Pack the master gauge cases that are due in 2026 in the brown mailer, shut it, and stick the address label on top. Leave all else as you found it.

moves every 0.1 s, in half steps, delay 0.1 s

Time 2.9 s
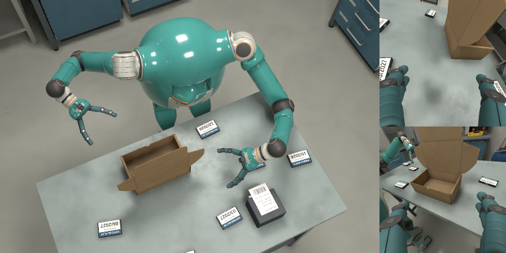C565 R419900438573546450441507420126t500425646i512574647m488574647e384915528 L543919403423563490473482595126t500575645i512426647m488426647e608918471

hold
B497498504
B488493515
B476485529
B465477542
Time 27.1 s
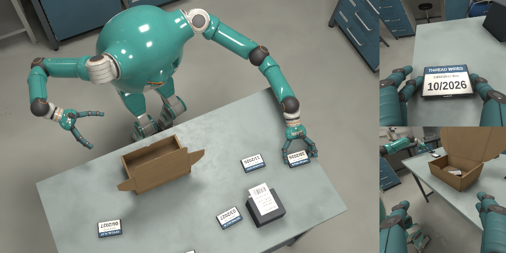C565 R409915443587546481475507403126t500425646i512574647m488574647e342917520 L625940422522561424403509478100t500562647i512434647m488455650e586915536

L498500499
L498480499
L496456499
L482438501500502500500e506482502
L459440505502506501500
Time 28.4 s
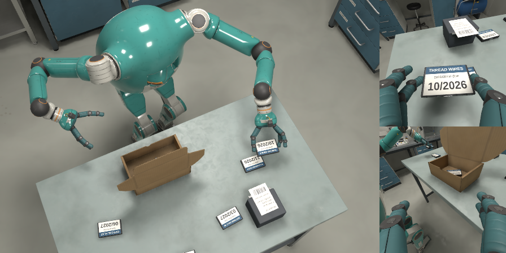C565 R409915442587546481475507403126t500425646i512574647m488574647e342917520 L585920428515565426401508487100t500562647i512434647m488455650e589911539

L400486508503504500500
L399486506504506501500
L398486504
L398486504504504501500
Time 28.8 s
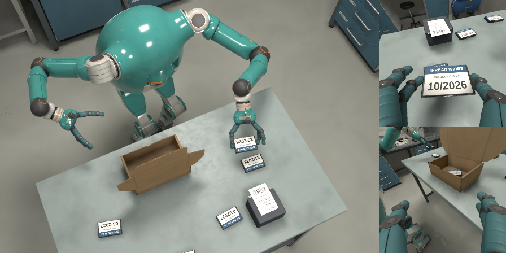C565 R409915442586546481475507403126t500425646i512574647m488574647e342917520 L563917430513567427401508490100t500562647i512434647m488455650e586912533

L397486502504506501500
L397488499503506502500
L396490496503506502500
L398488494504506501500e454494434
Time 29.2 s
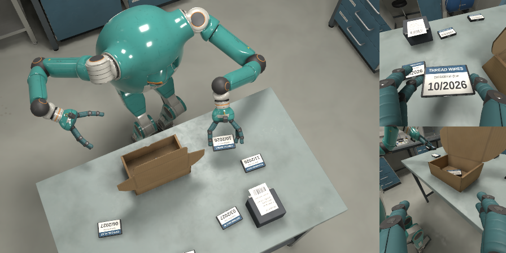C565 R409915442586547481475507403126t500425646i512574647m488574647e342917520 L540914430510569428400508494100t500562647i512434647m488455650e580910522

L398488490504506501500e448492432
L398490487504506501500e447484434
L399490483503506500500e453462439
L401490480503508500500e450458443
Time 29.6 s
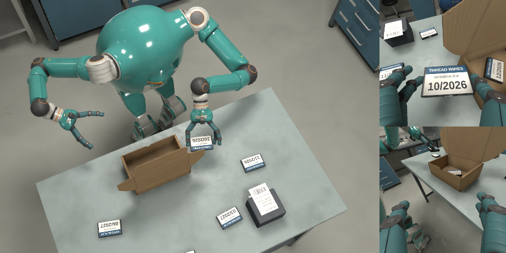C565 R409915442586547481475507403126t500425646i512574647m488574647e342917520 L517912428506571430400508499100t500562647i512434647m488455650e569908507

L402490475504508501500
L401494470503508502500
L404496465503510502500
L407496461504512501500
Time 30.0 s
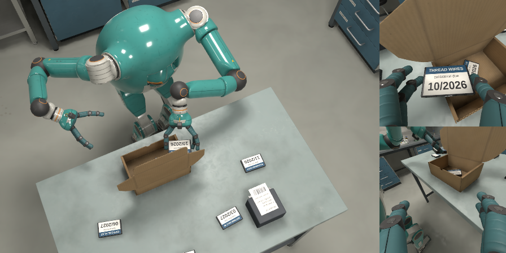C565 R409915442586547481475507403126t500425646i512574647m488574647e342917520 L495911422502573432400507505100t500562647i512434647m488455650e556900494

L409502455504512501500
L415508453504512501500
L437518461504512501500e444498481
L462524474503510500500e464510491
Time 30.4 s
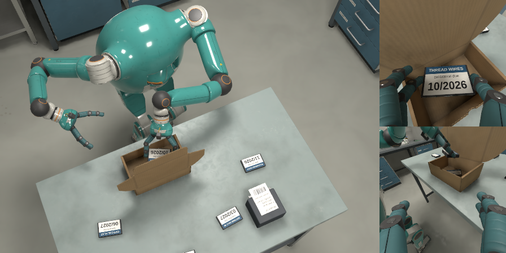C565 R409915442586547481475507403126t500425646i512574647m488574647e342917520 L476912413496576435401507514100t500562647i512434647m488455650e540895486

L485518487502506501500
hold
L500498500
hold
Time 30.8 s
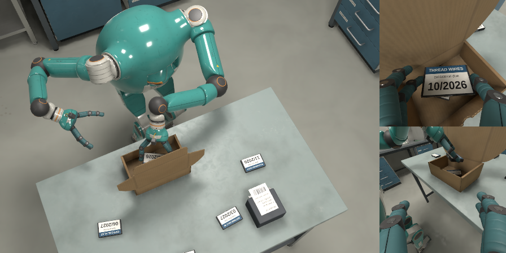C565 R409915442586547481475507403126t500425646i512574647m488574647e342917520 L472915410494577436402507518100t500562647i512434647m488455650e535897485

hold
hold
L500524500
L501550498498502499500
L501566498
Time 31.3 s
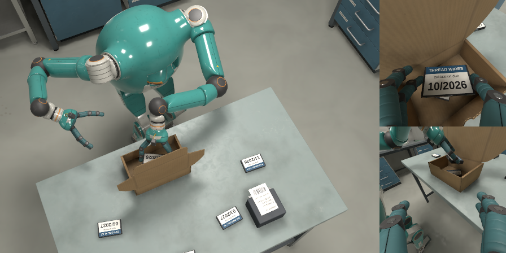C565 R409915442587546481475507403126t500425646i512574647m488574647e342917520 L472919410494577436402507518100t500562647i512434647m488455650e535898485

L500568500
L499558502
L500544500
L500532500
